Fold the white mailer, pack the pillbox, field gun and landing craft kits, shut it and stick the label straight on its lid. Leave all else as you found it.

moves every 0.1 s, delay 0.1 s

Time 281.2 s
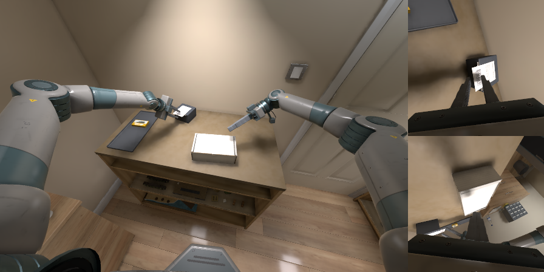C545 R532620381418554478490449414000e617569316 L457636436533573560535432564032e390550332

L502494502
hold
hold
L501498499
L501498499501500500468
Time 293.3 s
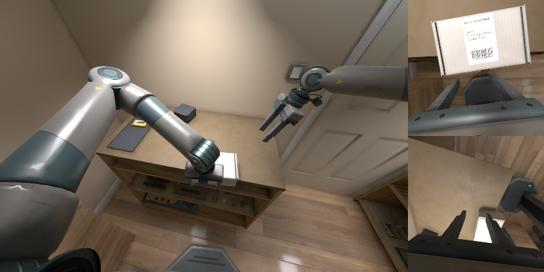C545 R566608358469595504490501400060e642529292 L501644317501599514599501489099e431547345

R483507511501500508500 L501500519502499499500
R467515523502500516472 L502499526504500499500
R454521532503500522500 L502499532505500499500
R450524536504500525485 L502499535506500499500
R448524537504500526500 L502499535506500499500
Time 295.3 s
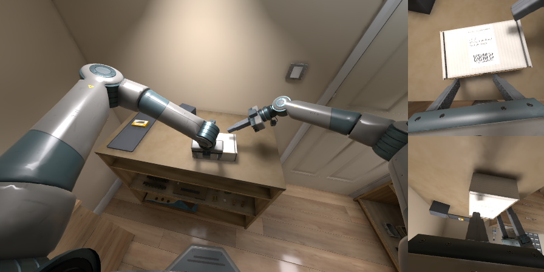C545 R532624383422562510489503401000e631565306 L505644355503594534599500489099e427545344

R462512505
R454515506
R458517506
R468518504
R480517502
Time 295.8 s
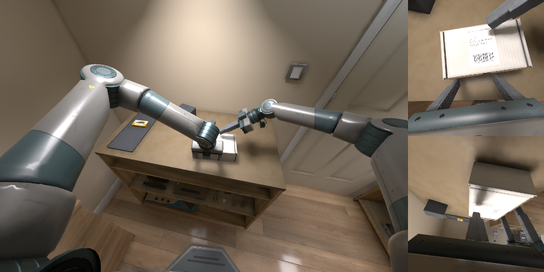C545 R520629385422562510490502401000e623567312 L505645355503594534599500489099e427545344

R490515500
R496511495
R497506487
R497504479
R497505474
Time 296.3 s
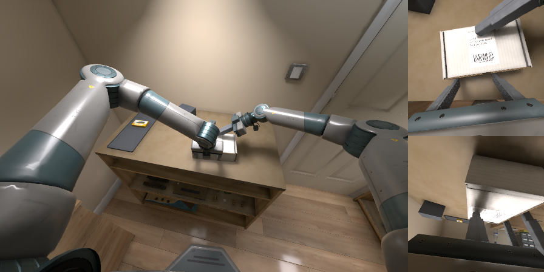C545 R514634385422561510489503401000e620571314 L505645355503594534599500489099e427545345

R498504473
R497504473500500499500
R497504472
R497504472e508493495
R497504472e508492495
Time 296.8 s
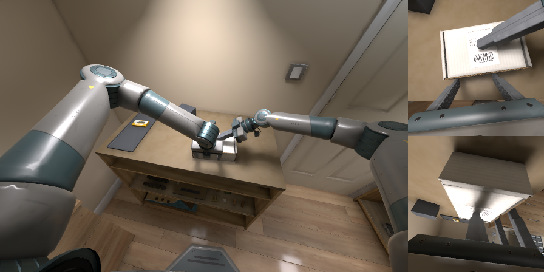C545 R513634375422561511489503401000e625569311 L505645355503594534599500489099e427545345

R497504472
R497504472
R497504472
R498504476
hold
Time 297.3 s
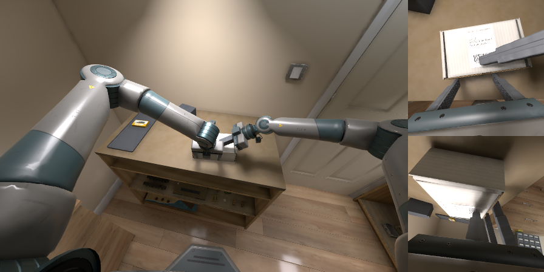C545 R512635365422561511489504401000e629565309 L505645355503594534599500489099e427545345

R505494491
R515477496499500498500
R528464498499500495512 L497494495
R541460499499500490500 L492484486
R550465498498500485512e514452486 L485471483
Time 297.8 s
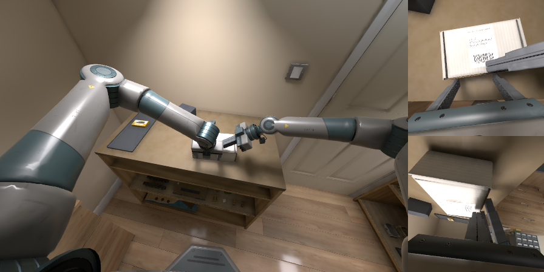C545 R516630361423563510489503401012e633560305 L505645355503594534599500489099e427545344

R556471499497500482500e512453486 L477458488
R558474499497500480512e508454487 L469451496499500500500
R560476500497500479500e506456487 L463449504497500500500
R560477500497500479512 L458454508495500500500
R561477500497500478500 L452460513492500501500
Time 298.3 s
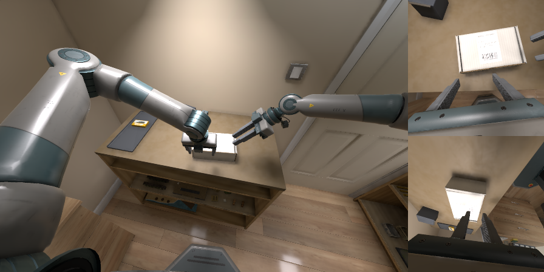C545 R538618361440579508489502401036e638541299 L496629352504594534599500489099e416533341

R562477500497500478512 L447464516491500501500
R561476500497500478500 L445467518490500501500e446484472
R551480500497501482500 L444468518489499501500e450487472
R532487499498501488500 L444469518489499501500e458490474
L454474514491500501500
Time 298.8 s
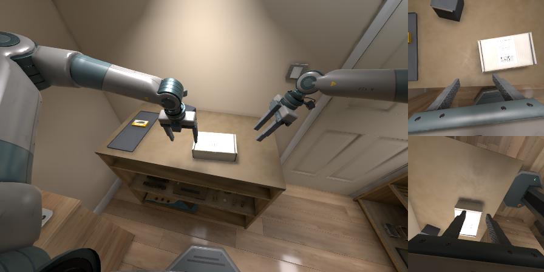C545 R564608361466594505489501401060e640526293 L473613359503598520599500489099e389524328

R505498499 L470483509
hold
hold
hold
hold
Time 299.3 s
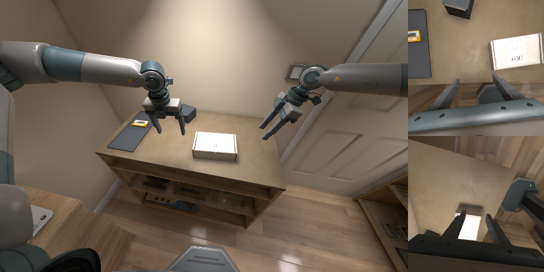C545 R567608361469595505489501401060e640525293 L464608363502599514599499489099e384523324

hold
hold
hold
hold
hold
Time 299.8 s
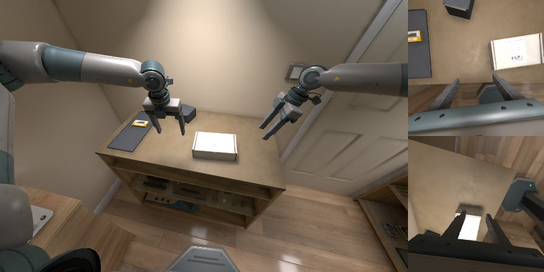C545 R567608361469595505489501401060e640525293 L464608363502599514599500489099e384523324

hold
hold
hold
hold
hold
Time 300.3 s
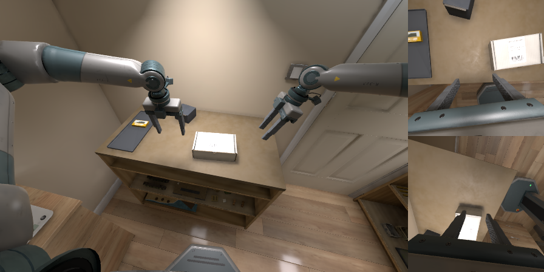C545 R567608361469595505489501401060e640525293 L464608363502599514599500489099e384523324

done
